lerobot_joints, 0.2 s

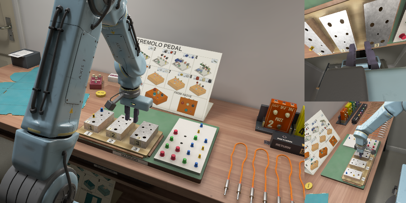R joints 1 22 4 120 -13 43 -7, 477 21 968, 1 1 -100, 0 -100 -1, 21. Torso joints 520. Base. Camera -200 -325 1441, 82 32 -47, 39 -92 6
{"j1.pos": 0.6, "j2.pos": 22.1, "j3.pos": 3.9, "j4.pos": 120.4, "j5.pos": -12.7, "j6.pos": 43.0, "j7.pos": -6.7, "grip.pos": 29, "t1.pos": 520.1, "forward.pos": 0.0, "left.pos": 0.0, "turn_left.pos": 0.0}

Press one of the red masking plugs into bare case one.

{"j1.pos": 7.0, "j2.pos": 20.7, "j3.pos": 3.4, "j4.pos": 123.2, "j5.pos": -11.9, "j6.pos": 41.5, "j7.pos": -13.3, "grip.pos": 29, "t1.pos": 520.0, "forward.pos": 0.0, "left.pos": 0.0, "turn_left.pos": 0.0}
